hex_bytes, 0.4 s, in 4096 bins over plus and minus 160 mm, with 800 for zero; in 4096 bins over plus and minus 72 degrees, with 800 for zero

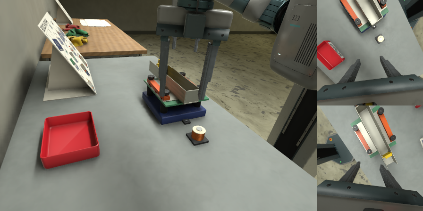R 117 172 756, 0 100 0, -96 0 27, 76. L 65 181 370, 0 100 -1, 100 0 -5, 76. Base. Camera 1175, 4 51 86, 100 -7 0

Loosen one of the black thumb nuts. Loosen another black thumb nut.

8CE79B8547FF7FED4889FAD56AA820802807CF08BF800800800
